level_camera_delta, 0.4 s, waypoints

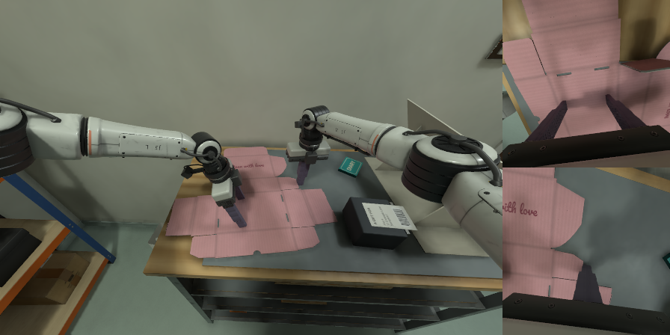R 185 499 479, 1 100 0, 100 -1 9, 0. L -33 494 349, 29 96 2, -8 0 100, 94. Base. Head 0 42. Camera 520, 0 67 74, 100 0 0

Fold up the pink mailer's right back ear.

R494500501499500506501 L499516500500500500501 B500500500
